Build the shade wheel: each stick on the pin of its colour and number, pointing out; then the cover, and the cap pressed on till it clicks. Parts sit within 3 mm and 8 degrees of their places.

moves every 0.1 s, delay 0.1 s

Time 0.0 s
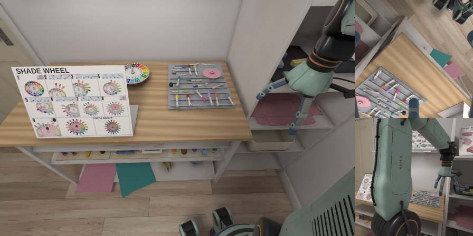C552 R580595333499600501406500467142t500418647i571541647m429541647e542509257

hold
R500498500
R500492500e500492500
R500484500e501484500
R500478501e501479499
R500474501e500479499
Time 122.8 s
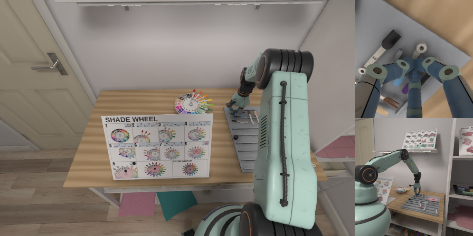C552 R580681400499600497495503600000t500493647i505504647m495504647e564564336

R500488500
R500486500
R500490500
hold
hold
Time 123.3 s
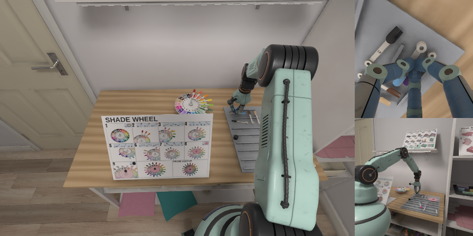C552 R580676401499600497495503600000t500493647i505504647m495504647e564561335

hold
R499495500500501500500
R496488500500503500500
R488481499500509500500
R478476497500516500500
R465476496500524500500
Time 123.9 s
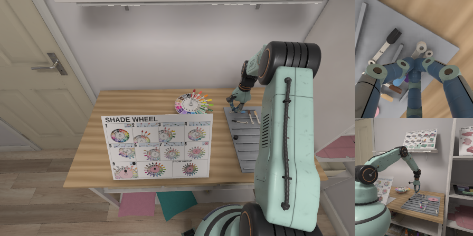C552 R576670400499600497505503600000t500493647i505504647m495504647e560555333

R456480496500531500500
R451486495500536500500
R449492494500537501500
R449497495500537501500
R449500495500538501500
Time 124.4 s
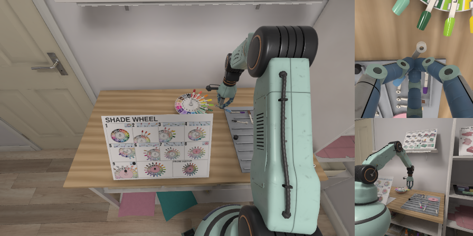C552 R551662398497600498562503578000t500493647i505504647m495504647e547547329

R450504495499537501500
R451507495499536502500
R458510496500531502500
R466512497500525501500
R478512498500517501500
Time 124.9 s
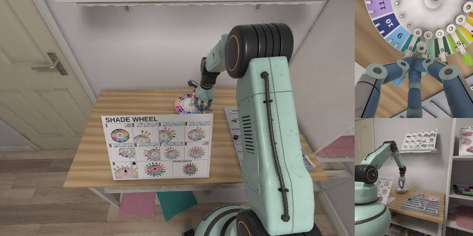C552 R524666395495600500598505521000t500493647i505504647m495504647e536548328

R489509499500509501500
R496505499
hold
hold
hold
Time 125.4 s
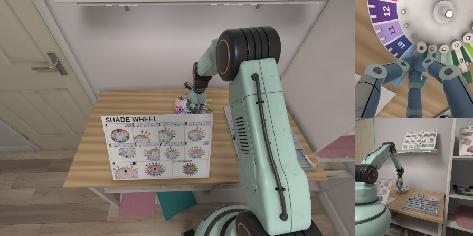C552 R521669394494600500599506513000t500493647i505504647m495504647e534549329

R501502500
R501504500501500499500
R500504500
R500503500
R500503500
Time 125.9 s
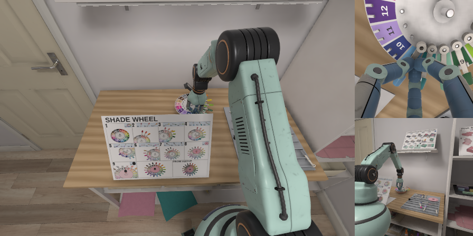C552 R521670394495600501599505513000t500493647i505504647m495504647e534549329

R500503500
R500504500
R500505500
hold
hold
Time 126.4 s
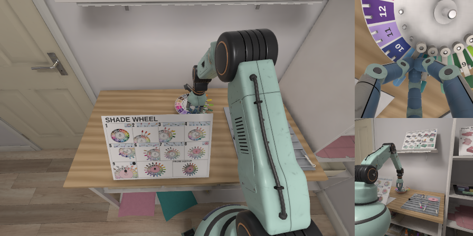C552 R521672395495600501599505513000t500493647i505504647m495504647e534550330

R500500500
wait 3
Rt500526482i470481472m531481472
Rt500516489i481487483m520487483
Rt500501497i498497496m502497496
Rt500493500i508502500m492502500
Rt500493500i508503500m491503500
Ri507503501m493503501
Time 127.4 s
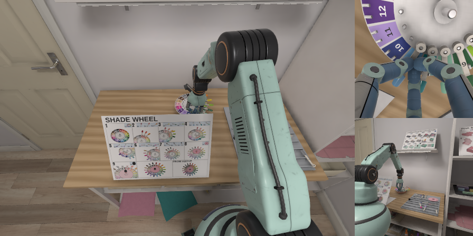C552 R521672394495600501599505513006t500488646i510505646m491504645e534550330

Ri503502501
Rm496503502
hold
Rt500501500
Rm497503503
Ri499500500
Rm497504503
R500500500
R500496500
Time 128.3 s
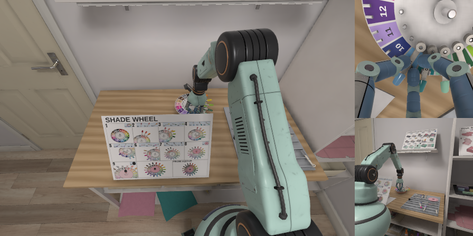C552 R521671395495600501599505513011t500486646i512507647m489506647e534550330

R506491498500502500500m496504502
R519487494500508500500m499500500
R532486489499514500500t500498500i502501500m500499499
R544488484499518500500
R551491482499520499500m500499499
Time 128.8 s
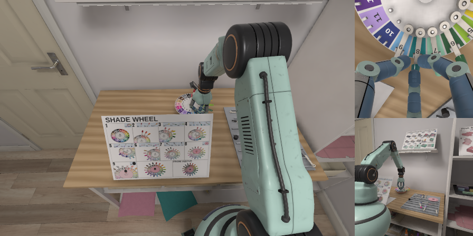C552 R531666391495600501600505498015t500485646i513507647m486509648e541543325

R553494482499522499500
R553496482499522499500
R554497481499522499500
R554498481499522499500
R554500481499522499500
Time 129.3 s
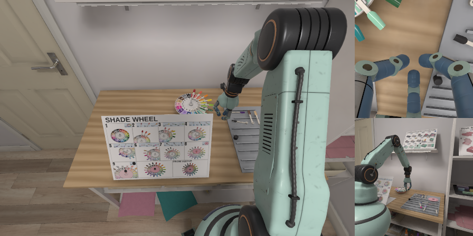C552 R561663381496600502590504457016t500484646i514508647m486508647e555537320

R553501482500522499500
R554503482500523499500
R553504481499522500500
R554507481499522500500
R553510482500522499500
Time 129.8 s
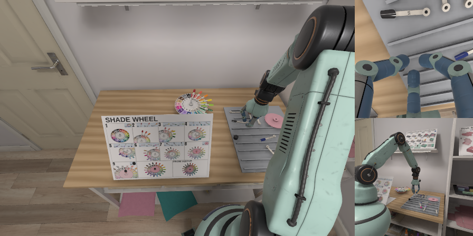C552 R591664370497600502564504423016t500484646i514508647m486508647e570537316

R552514482500521499500
R547516484500519499500
R539520487500516499500
R528520491500511499500
R515516495500506499500
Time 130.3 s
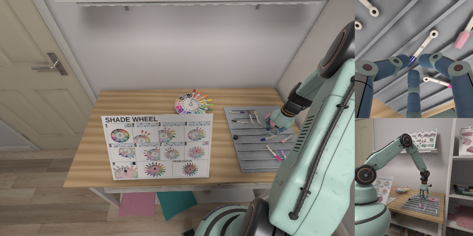C552 R617674361498600503531504405016t500484646i514508647m486508647e585544316

R505510498
R501505499
hold
hold
R500502501500501500500
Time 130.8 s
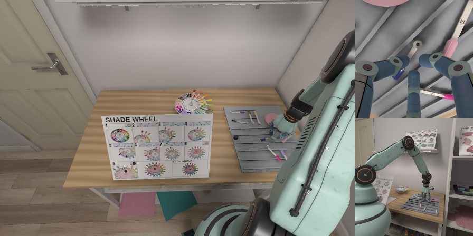C552 R619677361499600503529504404016t500484646i514508647m486508647e586546317

R500504501
R500508502500501500500
R500510502500501499500
R500509501
R500505500
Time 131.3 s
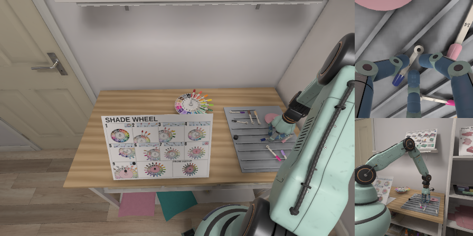C552 R619681362500600503528503404015t500485646i514508647m486508647e587548318

R500502500
Rt500498501
R500501500t500503501i495497500m505497500
hold
R500501500t500504501i495497500m505497500
Rt500505500i495497500m505497500
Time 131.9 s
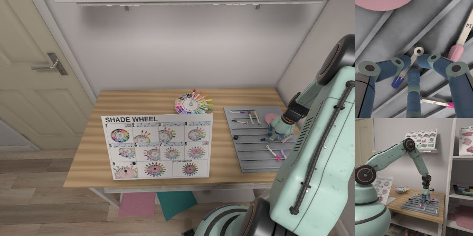C552 R619682362500600503528503404007t500488647i510506647m490505647e587549319

Rt500500499i495497500m505497500
Rt500499499i495497499m505497499
Rt500507497i492495495m508495495
Rt500518491i480489485m520488485
Rt500526484i471484473m529484473
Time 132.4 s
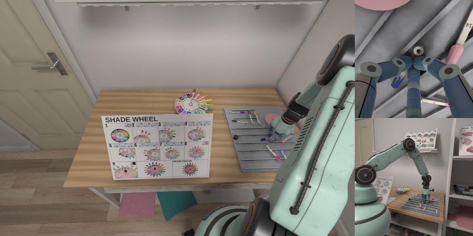C552 R619682362500600503528503404000t500491646i506503647m494503647e587549319

Rt500526482i469482471m531482470
Ri470482471
Rm530482471
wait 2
R500500500
R500497500
R500493500
R500488500
R500486500
